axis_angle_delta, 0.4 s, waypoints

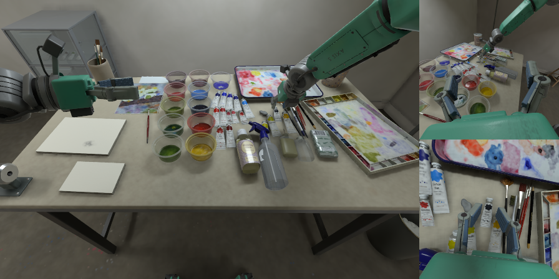R 700 -275 50, 50 -2 -87, -4 -100 0, 31. L 483 152 268, 36 -92 -14, -85 -39 34, 116. Base. Camera 124 0 488, 68 -1 -74, -2 -100 0

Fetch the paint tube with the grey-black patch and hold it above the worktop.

right position: 2.0 -0.2 -3.5; rotation: -0.09 -0.25 0.96 1.8
left position: 0.0 0.0 0.0; rotation: 0.31 -0.94 -0.12 0.1
base: 0.0 0.0 0.0
